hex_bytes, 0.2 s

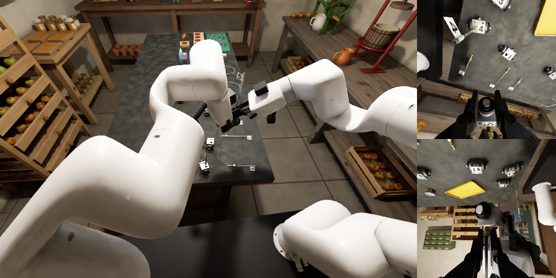R 101 413 462, -82 57 6, -7 -1 -100, 10. L 49 447 436, 21 97 11, -46 0 89, 26. Camera 661, 0 77 63, 100 0 0

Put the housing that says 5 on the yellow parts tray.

801824802AC2815A01FEE800800800800800800FFF
